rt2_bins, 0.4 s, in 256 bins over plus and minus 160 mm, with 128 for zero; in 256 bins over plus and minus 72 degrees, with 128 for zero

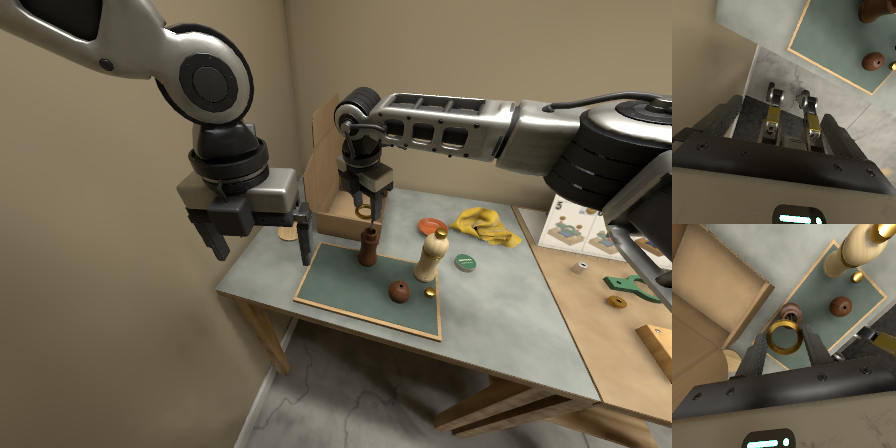R 523 -36 195, 14 -16 -98, -76 -65 0, 49. L 320 120 268, 0 0 -100, 0 -100 0, 110. Base. Camera 123 5 508, 74 5 -67, 7 -100 0

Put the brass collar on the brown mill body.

0 127 115 124 128 128 128 165 128 128 128 128 128 128 0 128 128 128
